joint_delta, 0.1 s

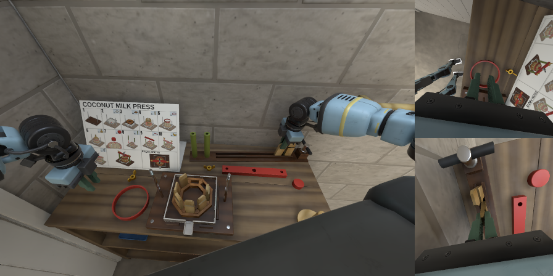R joints 98 62 -101 79 86 -67 125, 514 -482 90, 6 -3 -100, -96 28 -7, 7. L joints 119 45 -116 103 -86 73 -56, 479 252 172, -1 2 -100, 94 -35 -2, 18. Torso joints 475. Base. Head -16 45. Camera 144 -22 618, 68 -19 -71, -27 -96 0

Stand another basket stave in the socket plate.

R516511509521501478493493
